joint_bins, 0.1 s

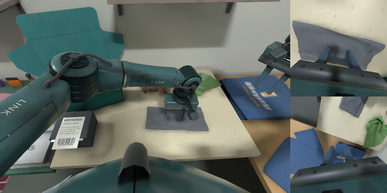R joints 114 77 -107 107 -83 94 -94, 404 -393 194, 1 1 -100, 83 55 1, 28. L joints 83 -16 -107 61 -89 74 -107, 424 -147 14, 1 1 -100, 8 100 1, 50. Torso joints 433. Base. Head -3 48. Camera 108 -4 499, 67 -4 -74, -5 -100 0

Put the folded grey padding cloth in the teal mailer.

128 128 128 128 128 128 128 65 128 128 128 128 128 128 128 98 128 128 128 128 128 128
